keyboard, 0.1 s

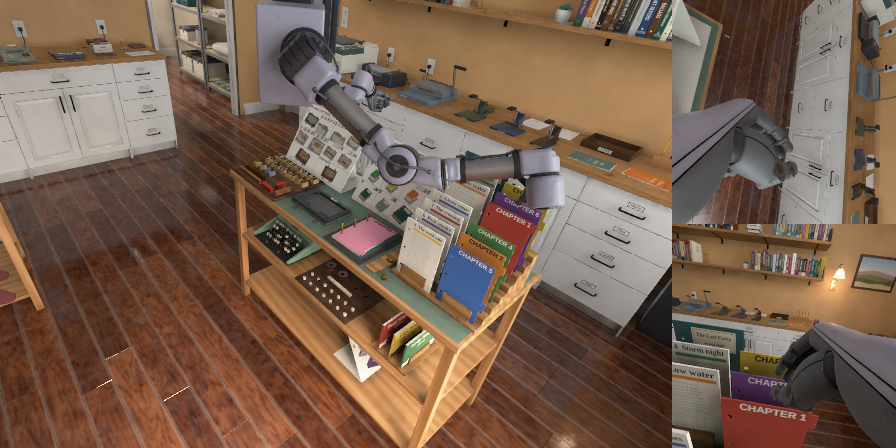R 554 500 914, -5 80 59, 81 -31 49, 14, tips 15 33 125, 22 62 125, 5 61 125, -11 40 66, -27 38 60. L 280 511 1758, 93 19 32, 35 -74 -57, 13, tips 15 -33 125, 22 -61 125, 5 -61 125, -11 -40 66, -27 -38 59. Base. Camera 867, 5 56 82, 100 -8 0

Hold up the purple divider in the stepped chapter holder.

R> d6 w6
